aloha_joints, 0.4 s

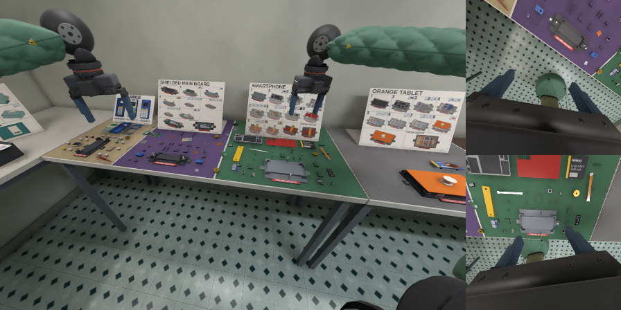R joints 133 64 -119 115 -70 92 -129, 655 -376 257, 0 0 -100, -7 -100 0, 84. L joints 111 57 -89 114 -73 102 -122, 670 284 279, 0 0 -100, 0 -100 0, 110. Torso joints 537. Base. Camera 146 -16 487, 78 -14 -62, -17 -98 0
[1.931, 1.002, -1.561, 1.981, -1.269, 1.775, -2.129, 1.00, 2.323, 1.114, -2.069, 2.002, -1.218, 1.613, -2.256, 0.76, 0.537, 0.000, 0.000, 0.000]

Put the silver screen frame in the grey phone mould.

[1.931, 1.001, -1.561, 1.981, -1.269, 1.775, -2.130, 1.00, 2.316, 1.105, -2.072, 1.994, -1.218, 1.606, -2.222, 0.76, 0.537, 0.000, 0.000, 0.000]
